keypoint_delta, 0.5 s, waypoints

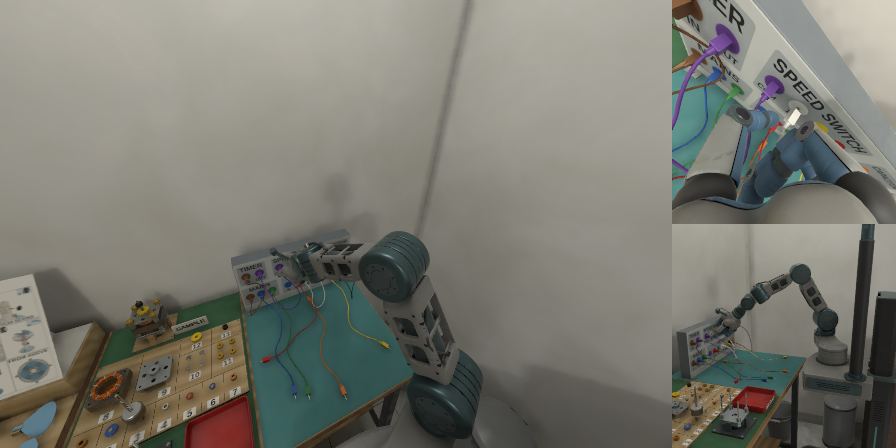R -157 582 641, -30 71 64, 90 0 43, 21, tips 0 -22 158, -23 0 94, 0 18 158, 17 0 122. Base. Camera 762, 0 51 86, 100 0 0

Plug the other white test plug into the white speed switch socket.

R500500500519500509480500491t500518497i499500505m500481494r507500486 B500500500
